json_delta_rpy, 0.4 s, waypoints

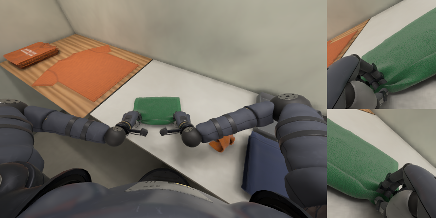R 427 -29 17, 23 15 -96, 97 8 25, 1, tips 17 46 119, 21 62 125, 4 63 123, -12 60 121, -27 63 109. L 409 174 16, 26 -10 -96, -96 -8 -25, 2, tips 17 -46 120, 21 -64 125, 4 -63 124, -12 -61 121, -27 -63 110. Base. Head 6 54. Camera 121 7 564, 58 6 -81, 10 -100 0

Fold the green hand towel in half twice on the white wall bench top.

{"right": {"position": {"x": 1.5, "y": 0.0, "z": -2.1}, "rotation": {"roll": 0.0, "pitch": -0.2, "yaw": 0.0}, "grip": 0.00, "thumb": {"thumb_x": 1.8, "thumb_y": 21.1, "thumb_z": -10.7}, "index": {"index_x": -0.6, "index_y": -20.0, "index_z": -6.5}, "middle": {"middle_x": 0.9, "middle_y": -7.9, "middle_z": -1.9}, "ring": {"ring_x": 0.0, "ring_y": -1.0, "ring_z": 1.0}, "little": {"little_x": 0.0, "little_y": -2.5, "little_z": 0.0}}, "left": {"position": {"x": 3.2, "y": 0.9, "z": -3.5}, "rotation": {"roll": 0.1, "pitch": -0.1, "yaw": 0.1}, "grip": 0.01, "thumb": {"thumb_x": 2.8, "thumb_y": -21.9, "thumb_z": -12.0}, "index": {"index_x": -0.5, "index_y": 19.3, "index_z": -6.8}, "middle": {"middle_x": 0.0, "middle_y": 8.0, "middle_z": -2.0}, "ring": {"ring_x": 0.0, "ring_y": 2.0, "ring_z": 1.0}, "little": {"little_x": 0.0, "little_y": 1.4, "little_z": 0.0}}}
